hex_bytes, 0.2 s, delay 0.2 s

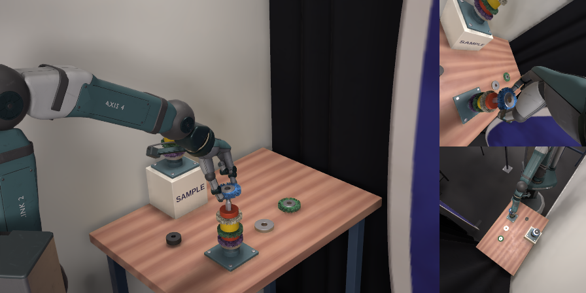R -21 666 1109, 26 96 -12, 42 0 91, 35, tips 15 11 124, 15 79 125, 7 44 63. Base. Camera 847, -3 46 89, 100 6 0

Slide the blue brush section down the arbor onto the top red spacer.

81D7FF8597F27EE7F5C9A800800800800800800800800800800800800
